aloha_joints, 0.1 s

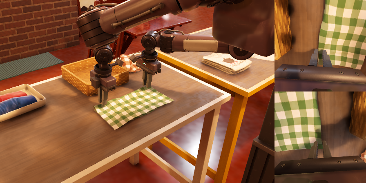R joints 18 -7 -25 67 -3 -84 -62, 510 -20 27, 4 0 -100, 100 2 4, 13. L joints 56 36 -83 69 -65 -21 28, 509 221 28, 3 0 -100, -100 -2 -3, 13. Torso joints 859. Base. Camera -335 810 666, 64 -59 -50, -66 -75 4
[0.980, 0.621, -1.444, 1.210, -1.140, -0.373, 0.490, 0.12, 0.306, -0.122, -0.435, 1.175, -0.049, -1.465, -1.090, 0.12, 0.859, 0.000, 0.000, 0.000]

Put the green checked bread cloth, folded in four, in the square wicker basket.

[1.019, 0.642, -1.468, 1.254, -1.157, -0.341, 0.468, 0.15, 0.255, -0.113, -0.456, 1.281, -0.016, -1.509, -1.044, 0.15, 0.859, 0.000, 0.000, 0.000]
